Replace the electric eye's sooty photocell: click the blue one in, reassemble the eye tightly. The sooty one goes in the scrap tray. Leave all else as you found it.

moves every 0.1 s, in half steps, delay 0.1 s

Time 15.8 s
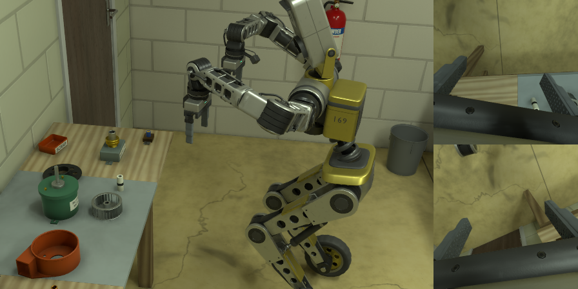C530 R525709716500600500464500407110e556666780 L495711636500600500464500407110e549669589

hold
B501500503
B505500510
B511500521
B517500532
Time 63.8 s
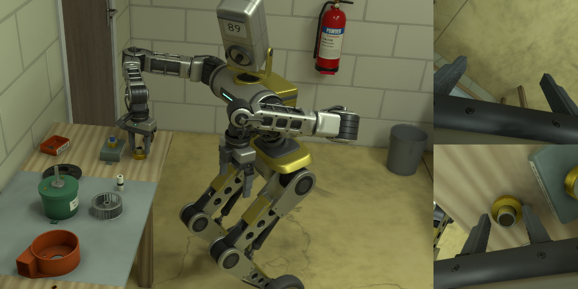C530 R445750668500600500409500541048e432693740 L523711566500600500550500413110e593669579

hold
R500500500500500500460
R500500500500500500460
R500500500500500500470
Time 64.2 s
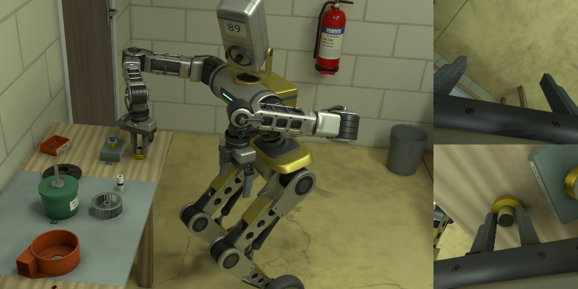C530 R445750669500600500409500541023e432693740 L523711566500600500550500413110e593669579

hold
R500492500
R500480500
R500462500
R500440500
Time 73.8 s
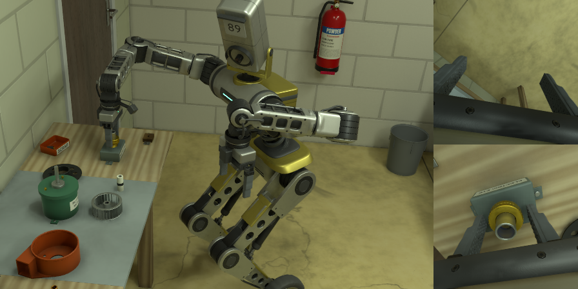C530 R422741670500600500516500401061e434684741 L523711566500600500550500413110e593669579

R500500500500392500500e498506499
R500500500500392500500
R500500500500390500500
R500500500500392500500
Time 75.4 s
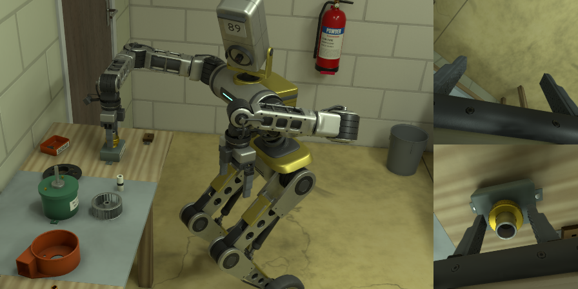C530 R421741670500600501476500597061e433690741 L523711566500600500550500413110e593669579

R500498500500390500500
R500500500498394499500
R500500500498408499500e501500503
R500500500500428500500
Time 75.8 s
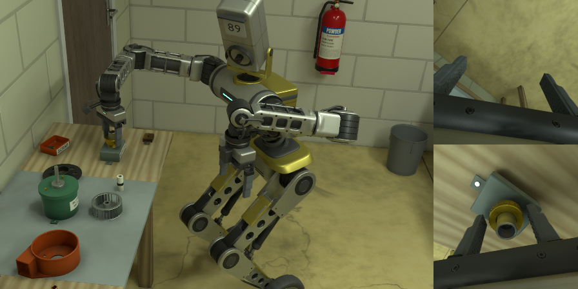C530 R422741670500600500416500554061e433691741 L523711566500600500550500413110e593669579

R500500500500458500500
hold
hold
hold
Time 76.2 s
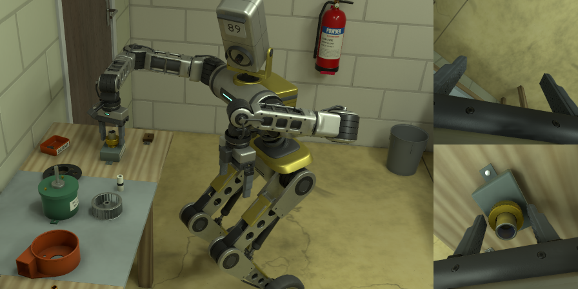C530 R421741670500600500407500537061e433691741 L523711566500600500550500413110e593669579

R500500500500500500460
R500500500500500500460
R500500500500500500460
R501500498500500500490
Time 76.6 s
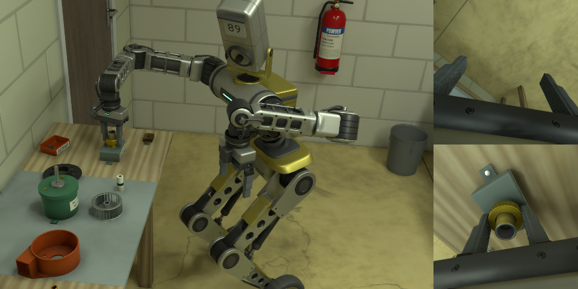C530 R421741670500600500407500537045e433691741 L523711566500600500550500413110e593669579

R501500498500516500490
R500500500500544500490
R500500500500572500500
R500500500500592500500e502490501
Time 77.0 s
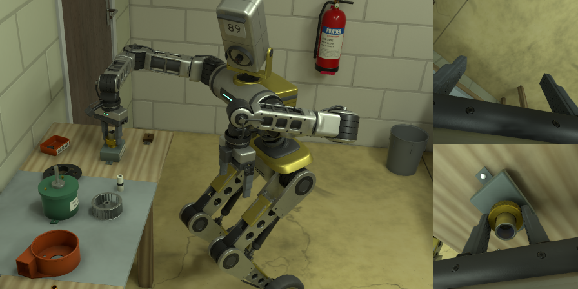C530 R421741670500600500422500563045e433691741 L523711566500600500550500413110e593669579

R501500498500604500500
R501500498500608500500
R501500498500608500500
R500500500500608500500e501490498
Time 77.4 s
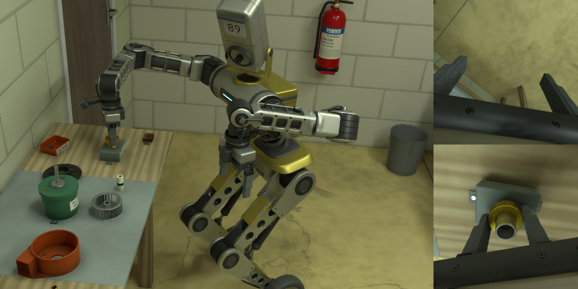C530 R421741670500600500490500599045e433690742 L523711566500600500550500413110e593670579

R500500500500608500500
R500500500500608500500
R501500498500610500500
R501500498500610500500e501492498
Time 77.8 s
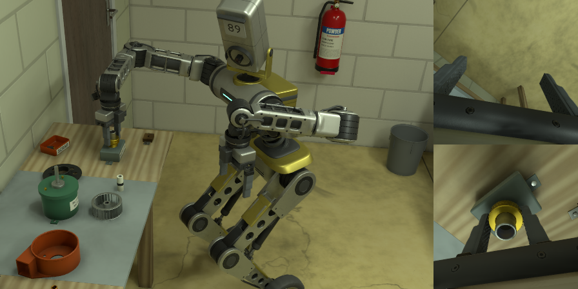C530 R421741670500600500565500576045e433688742 L523711566500600500550500413110e593670579

R501500498501608498500
R501500498501608498500
R501500498501608498500e501492498
R501500498500608500500
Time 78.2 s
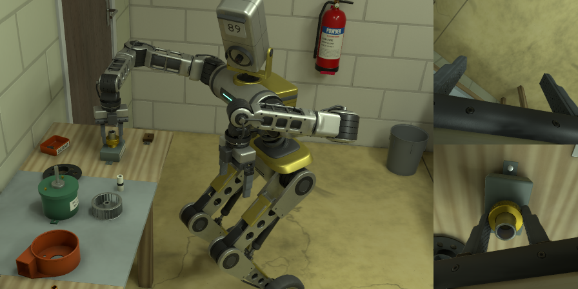C530 R421741670500600500600500506045e433687741 L523711566500600500550500413110e593669579

R501500498500608500500
R501500498500610500500e501492498
R501500498500610500500
R501500498500608500500
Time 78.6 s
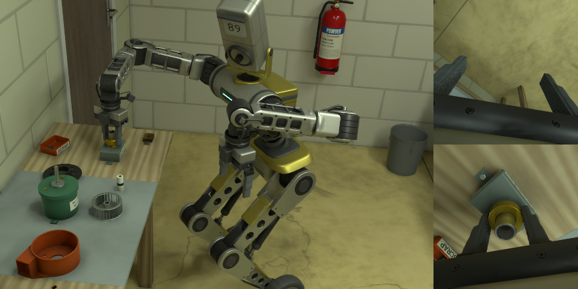C530 R421742670500600500566500425045e433685741 L523711566500600500550500413110e593669579

R501500498500608500500e503490499
R501500498500608500500
R501500498500608500500
R501500498500608500500e503486499
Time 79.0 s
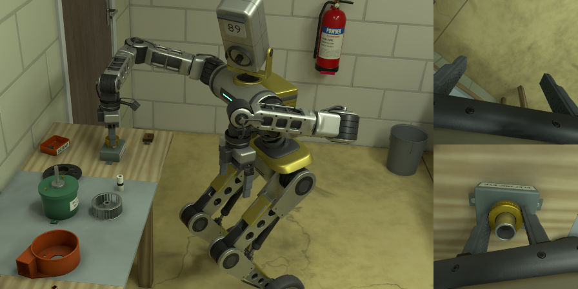C530 R421742670500600500502500400045e434684741 L523711566500600500550500413110e593670579

R501500498500610500500
R501500498500610500500
R501500498500608500500
R501500498500608500500e503488499
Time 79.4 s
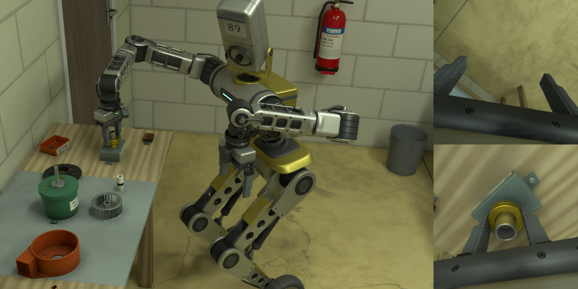C530 R421742670500600500429500430045e434682741 L523711566500600500550500413110e593669579

R501500498500600500500
R501500498500584500500
R501500498500558500500
R501500498500528500500
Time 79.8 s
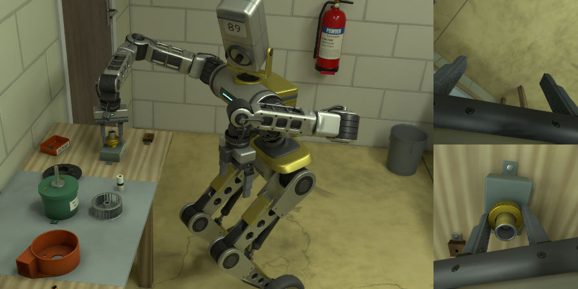C530 R421742670500600500401500484045e434680741 L523711566500600500550500413110e593669579

hold
hold
R501500498500498500516
hold
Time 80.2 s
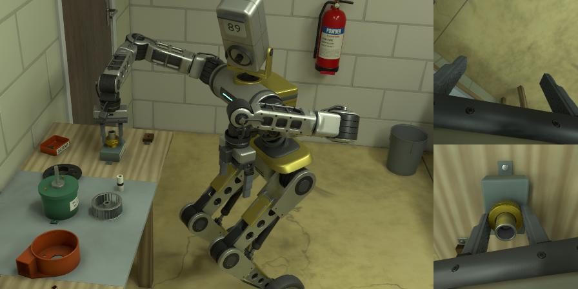C530 R421742670500600500401500488054e434680741 L523711566500600500550500413110e593669579

R500500500
hold
R499500502500496500500
R500500500500472500500
R500500500500442500500e500500500
